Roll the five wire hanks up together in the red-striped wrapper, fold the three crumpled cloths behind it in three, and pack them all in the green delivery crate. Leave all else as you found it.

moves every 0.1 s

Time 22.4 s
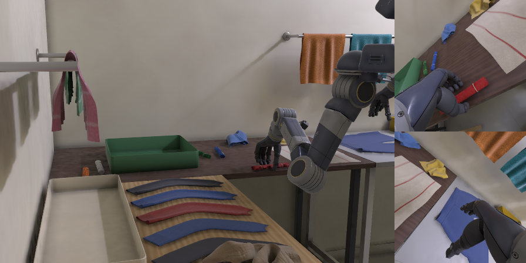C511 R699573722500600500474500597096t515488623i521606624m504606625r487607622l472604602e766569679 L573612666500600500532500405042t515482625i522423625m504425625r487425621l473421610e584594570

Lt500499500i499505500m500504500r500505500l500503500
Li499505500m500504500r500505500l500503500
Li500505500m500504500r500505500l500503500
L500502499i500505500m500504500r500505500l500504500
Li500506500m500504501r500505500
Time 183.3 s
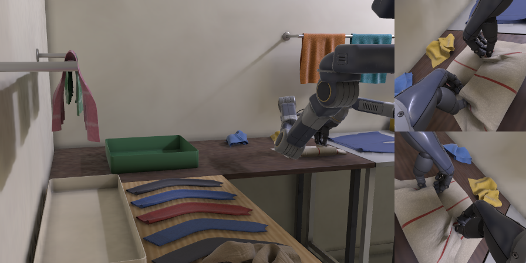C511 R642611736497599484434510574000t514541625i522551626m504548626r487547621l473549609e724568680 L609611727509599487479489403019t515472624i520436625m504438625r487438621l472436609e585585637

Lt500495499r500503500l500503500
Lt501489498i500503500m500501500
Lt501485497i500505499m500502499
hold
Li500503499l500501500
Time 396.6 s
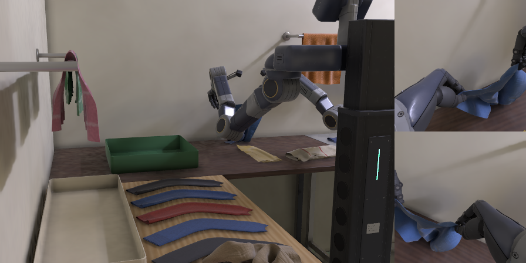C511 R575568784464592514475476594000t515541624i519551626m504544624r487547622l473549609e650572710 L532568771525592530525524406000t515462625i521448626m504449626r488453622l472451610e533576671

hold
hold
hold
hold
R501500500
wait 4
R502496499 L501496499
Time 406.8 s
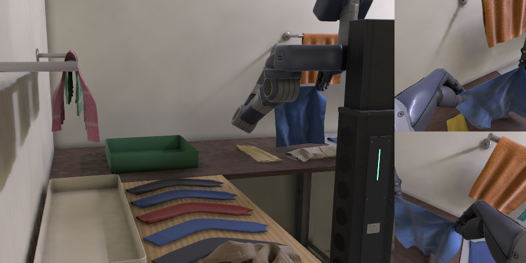C511 R640545755465592514475476594000t514541624i519551626m504543624r487547622l473549609e682578710 L593545743524592530525524406000t515462625i521448626m504449626r488453622l472451610e549570684

R498512508497500499500 L497513508497500499500
R497511510496500499500 L496511510496500499500
R496511512496500499500 L496510512496500499500
R496510514497500499500 L496510514497501499500
R496509516497500499500 L496510515497500499500
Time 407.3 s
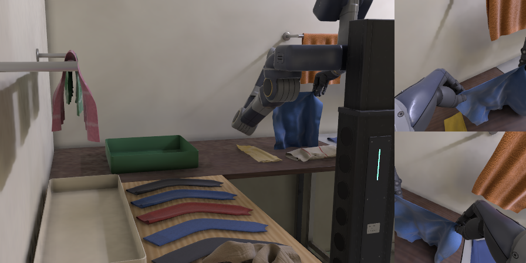C511 R638552761466594507475484595000t514541624i519551626m504543624r487547622l473549609e682579709 L591552749526594523525517405000t515462625i521448626m504449626r488453622l472451610e549572683

R495509516497500499500 L495509516496500499500
R495509515496500499500 L496508516496500499500
R496508514497500500500 L496508514497500499500
R497506511498500500500 L497507511498500500500
R498504507498500499500 L497504507499500500500
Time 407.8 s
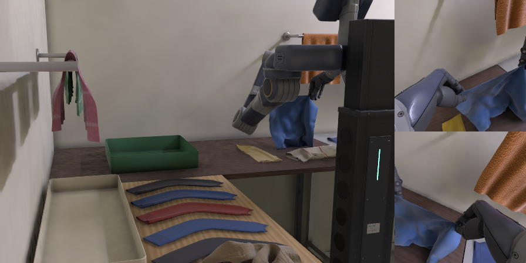C511 R636557769467595501474490596000t514541624i519552626m504543624r487547622l473549609e681578710 L589557757528595517525510404000t515462625i521448626m504449626r488453622l472451610e550571684

R498502504 L498502504499500500500
R499500502
hold
R500499499 L500499499
hold
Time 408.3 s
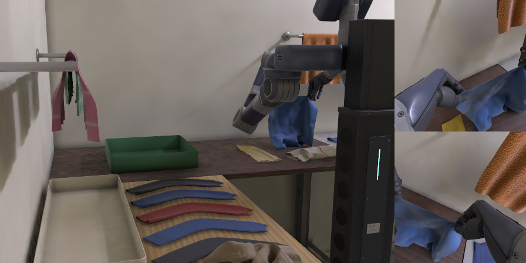C511 R636558771468595500474491596000t514541624i519552626m504543624r487547622l473549609e680577711 L589558759528595516525509404000t515462625i521448626m504449626r488453622l472451610e550571684

hold
hold
R499499498
hold
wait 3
R499498500 L499499500
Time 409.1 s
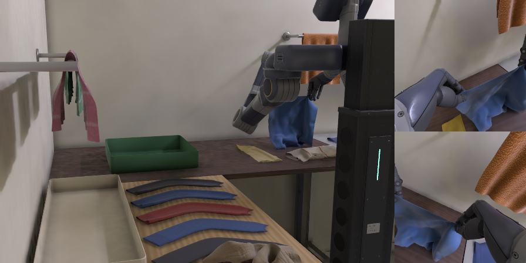C511 R635558771468595500474491596000t514541624i519552626m504543624r487547622l473549609e680577711 L589558759527595516525509404000t515462625i521448626m504449626r488453622l472451610e550571684

R499497501 L499498501
R498496503 L498496503
R497495505 L498494505501500500500
R497493507501500501500 L497493507
R497492508 L497493508501500500500
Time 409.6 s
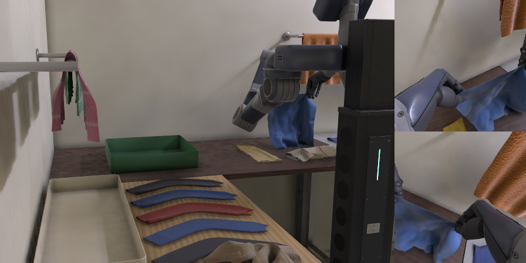C511 R634555774468595501474490596000t514541624i519552626m504543624r487547622l473549609e680575713 L587555762527595516525509404000t515462625i521448626m504449626r488453622l472451610e550569685

R497493509502500500500 L497492509502500500500e497492504
R497494510502501500500 L497493510
R497494510502501501500 L496495510502500501500
R497495510503500501500 L497496510503500501500
R497497509 L497498508
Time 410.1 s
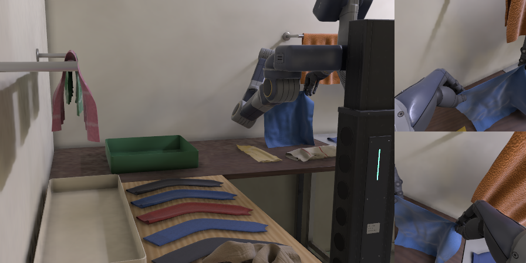C511 R632553780467594504475487596000t514541624i519552626m504543624r487547622l473549609e679572715 L586553768526594520525513404000t515462625i521448626m504449626r488453622l472451610e549565687

R497498507502500500500 L498498507502500500500
R498498505502500500500 L498498505502500500500
R499498503502500501500 L499498503502500500500
hold
R500500499
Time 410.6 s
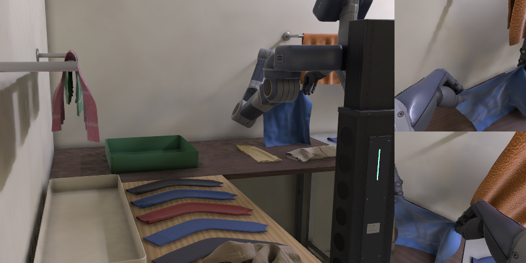C511 R632552783466594507475484595000t514541624i519552626m504543624r487547622l473549609e678572715 L585552771526594522525515404000t515462625i521448626m504449626r488453622l472451610e549565687

hold
hold
hold
hold
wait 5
R499500499 L499501499
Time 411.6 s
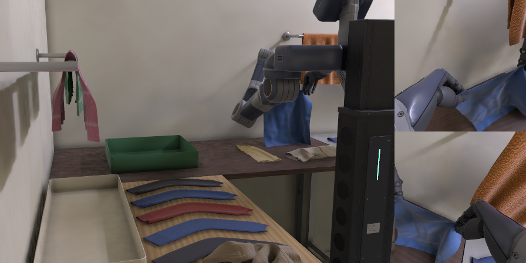C511 R632552783466594507475484595000t514541624i519552626m504543624r487547622l473549609e678572715 L585552771526594522525516404000t515462625i521448626m504449626r488453622l472451610e549565687

R498501499 L498502500
R497503500501500500500 L497503500501500501500
R496505501 L496505500
R495507501501500500500 L495507501501500500500
R494508501501500500500 L493508502502500500500
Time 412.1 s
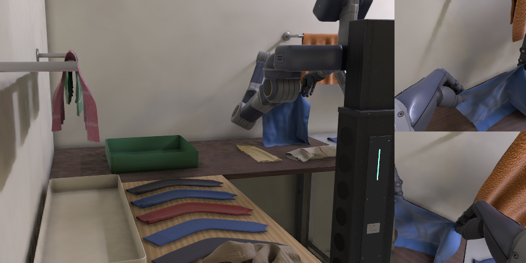C511 R630555784466594508475483595000t514541624i519552626m504543624r487547622l473549609e678573714 L583555772526594523525517405000t515462625i521448626m504449626r488453622l472451610e549567686

R493508502502500500500 L493508502
R494509502 L494509502501500500500
R495509502 L495509502
R495509502501500501500 L495509502501500500500
R494509502 L495509502
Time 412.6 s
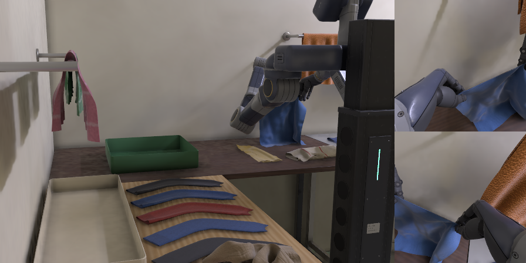C511 R626560785465593510475481595000t514541624i519551626m504543624r487547622l473549609e676577712 L580561773526593525525519405000t515462625i521448626m504449626r488453622l472451610e548571684

R495509502 L495509503
R495509503 L495509503
R496508503 L495509503
R496507503 L496507502
R497506502 L497506501
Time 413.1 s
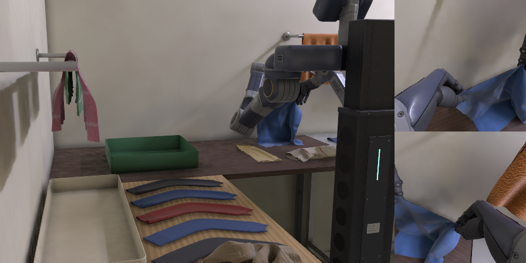C511 R624565788465593510475481595000t514541624i519551626m504543624r487547622l473549609e675579710 L578565775526593525525519405000t515462625i521448626m504449626r488453622l472451610e547573682

R498504500 L498504501
R499502500 L498502500
R499501499
hold
hold
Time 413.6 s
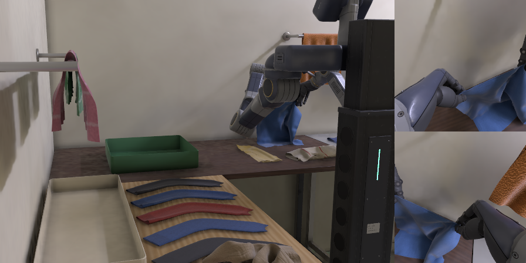C511 R623567788465593510475481595000t514541624i519551626m504543624r487547622l473549609e675579710 L577566776526593525525519405000t515462625i521448626m504449626r488453622l472451610e547574681

hold
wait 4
R501500497 L501501496501500501500
R502502493501500500500 L502503493502500501500
R504506489503500500500 L503506489503500501500
R505509485504500501500 L504508485504500501500
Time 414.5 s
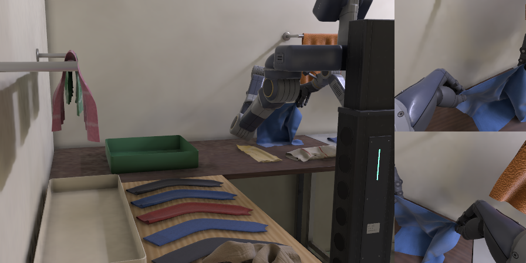C511 R625569785465593513475478594000t514541624i519551626m504543624r487547622l473549609e676582708 L578569773524593529525523406000t515462626i521448626m504449626r488453622l472451610e547577679

R506511481505500502500 L506511481505500501500
R506513479506500502500 L507513479505500501500e499521479
R506515478506500501500 L506514478506500501500
R506515479506500501500 L506515479506500502500
R506517480505500501500 L506517480505500502500
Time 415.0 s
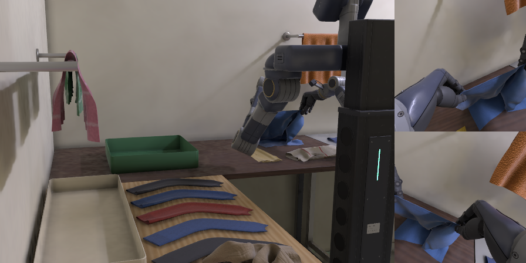C511 R628576774462590523476467591000t515541624i519551626m504543624r487547622l473549609e678595693 L581576762522590538524533409000t515462626i521448626m504449626r488453622l472451610e548589667

R506518481505500502500 L506518481505500501500
R506519481505500502500 L506519481505500501500
R505519481505500501500 L505519481505500502500
R505519482505500501500 L505519481505500502500
R505519482505500501500 L505519482505500501500
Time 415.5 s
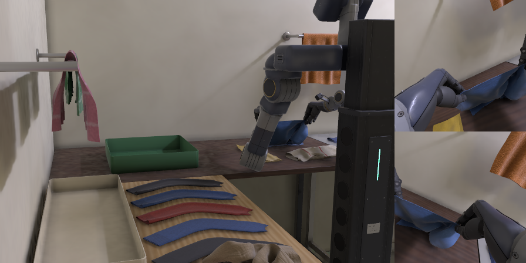C511 R631587765460586531477458588000t515541624i519551626m504543624r487547622l473549609e678604673 L584587753519586547523542413000t515462626i521448626m504450626r488453622l472451610e554600650

R505519482505500501500 L505519483506501501500
R505518484506500502500 L504519484506500501500
R504519486506500502500 L504519485505500502500
R504519487505500501500 L504519487505500502500
R504519488505500501500 L503519488505500501500
